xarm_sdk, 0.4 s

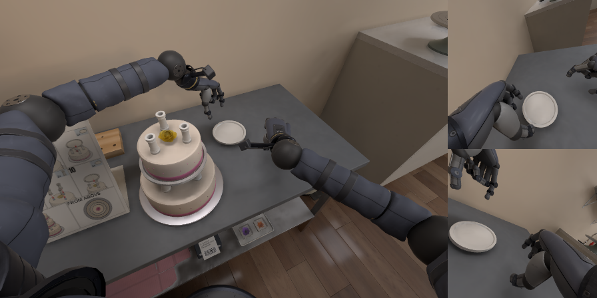R 642 8 81, 44 13 -89, 89 11 45, 41, tips 15 8 124, 15 85 126, 6 44 74, -10 40 66, -22 39 60. L 667 194 143, -7 -25 -97, -97 26 1, 41, tips 15 -8 124, 15 -85 125, 6 -44 74, -10 -40 66, -22 -39 59. Base. Head 15 49. Camera 126 20 585, 63 17 -75, 26 -97 0
right.set_servo_cartesian([641.7, 7.5, 81.2, 153.1, -3.9, 99.3])
right.set_gripper_position(362)
right.move_thumb(14.9, 8.4, 124.2)
right.move_index(14.9, 84.7, 125.5)
right.move_middle(6.2, 43.8, 74.2)
right.move_ring(-10.0, 40.1, 66.2)
right.move_little(-21.7, 38.7, 59.7)
left.set_servo_cartesian([666.9, 193.9, 142.9, 179.6, -15.0, -105.0])
left.set_gripper_position(363)
left.move_thumb(15.0, -8.5, 124.2)
left.move_index(15.2, -85.4, 125.3)
left.move_middle(6.2, -43.6, 74.1)
left.move_ring(-10.1, -40.1, 66.1)
left.move_little(-21.7, -38.7, 59.4)
base.move(0.0, 0.0, 0.0)
head.move(15.0, 48.9)

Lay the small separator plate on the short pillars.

right.set_servo_cartesian([673.5, 32.5, 74.2, 166.5, -11.6, 90.5])
right.move_thumb(15.0, 8.4, 124.2)
right.move_index(14.9, 84.0, 125.5)
right.move_middle(6.2, 43.8, 74.3)
right.move_ring(-10.1, 40.2, 65.6)
right.move_little(-21.4, 38.6, 59.8)
left.set_servo_cartesian([706.6, 220.4, 69.5, 179.8, -18.6, -99.8])
left.set_gripper_position(359)
left.move_thumb(15.1, -8.8, 124.2)
left.move_index(15.3, -85.5, 125.3)
left.move_middle(6.1, -43.6, 74.2)
left.move_ring(-10.2, -40.1, 66.0)
left.move_little(-21.4, -38.6, 59.4)
